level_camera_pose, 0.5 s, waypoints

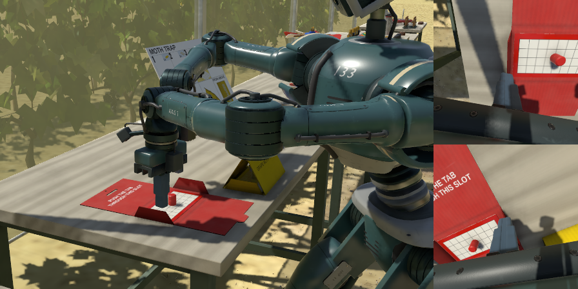R -85 448 1222, 1 100 0, 59 -1 81, 0. L -105 448 1021, 0 100 1, 58 0 82, 0. Base. Camera 503, 1 30 95, 100 -2 0
R479612556501600500559499581000 L474612505500600501558500582000 B500500500

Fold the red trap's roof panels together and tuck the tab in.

R454614556501600500595499533000 L491612503500600501594500533000
